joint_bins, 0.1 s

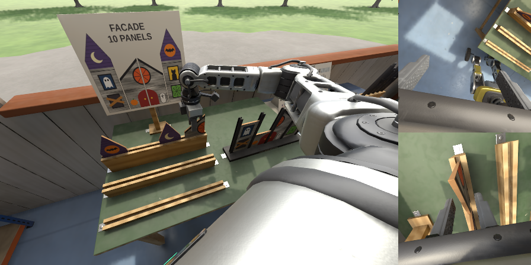R joints 72 56 -78 102 -100 89 -26, 442 -267 162, 0 0 -100, -95 32 0, 33. L joints 154 43 -126 72 -52 116 -157, 401 331 559, 0 0 -100, 0 -100 0, 110. Torso joints 477. Base. Head -37 47. Camera 104 -48 550, 55 -41 -73, -60 -80 0

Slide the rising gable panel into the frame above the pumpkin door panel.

127 128 127 127 127 127 128 77 128 128 128 128 128 128 128 255 128 128 128 128 128 128
